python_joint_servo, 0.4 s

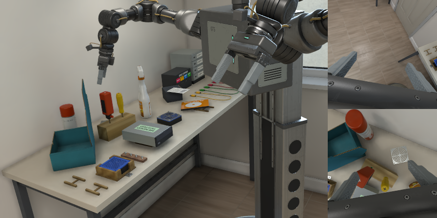R joints 122 72 -121 104 -77 -5 -39, 495 -549 1056, 29 -11 -95, -36 -93 0, 110. L joints 32 120 1 143 -63 10 -32, 373 459 1256, 64 3 -76, 2 -100 -2, 110. Torso joints 785. Base. Camera 790 1183 1520, -30 -88 -35, -93 36 -10
right.servo_j([2.131, 1.255, -2.105, 1.820, -1.336, -0.079, -0.674])
right.gripper.move(0.110)
left.servo_j([0.554, 2.086, 0.018, 2.488, -1.098, 0.179, -0.565])
left.gripper.move(0.110)
torso.move(0.785)
base.move(0.000, 0.000, 0.000)

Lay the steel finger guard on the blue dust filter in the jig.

right.servo_j([1.918, 1.323, -2.155, 1.639, -1.072, -0.130, -0.915])
left.servo_j([0.553, 2.087, 0.018, 2.488, -1.098, 0.179, -0.564])
